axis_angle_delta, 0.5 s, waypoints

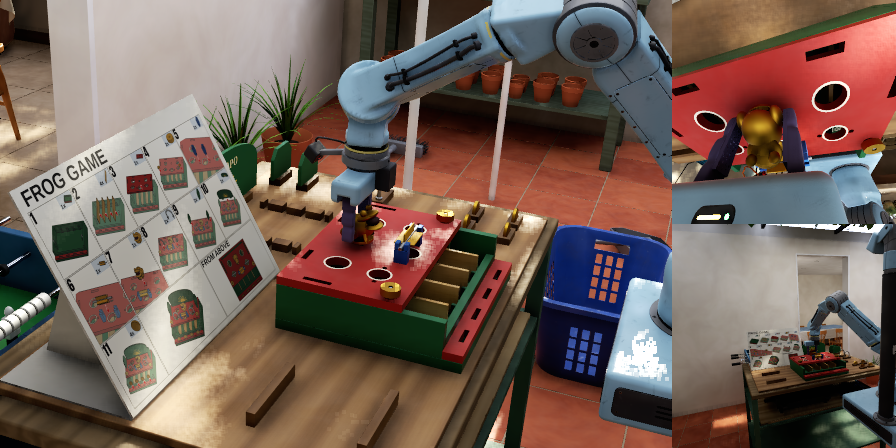R 567 163 120, -1 0 -100, -4 -100 0, 47. Camera 147 1438 730, 31 -85 -42, -93 -36 5

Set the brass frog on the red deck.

position: 0.0 0.0 -0.7; rotation: 0.97 -0.17 0.19 0.1; gripper: 3.8
